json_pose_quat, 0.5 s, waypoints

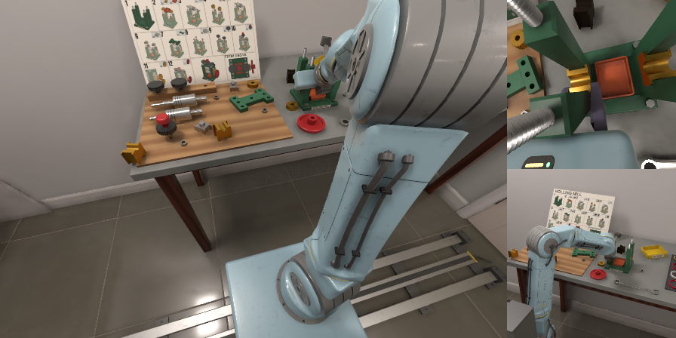R 545 -155 62, 71 0 -71, -1 -100 0, 29. Base. Camera 14 166 377, 61 -16 -78, -25 -97 0
{"arm": {"position": [0.545, -0.155, 0.062], "rotation": [0.000, 0.924, -0.003, 0.382], "gripper": 0.029}, "base": [0.000, 0.000, 0.000]}

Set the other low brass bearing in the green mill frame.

{"arm": {"position": [0.545, -0.156, 0.063], "rotation": [0.002, 0.924, -0.006, 0.382], "gripper": 0.044}}
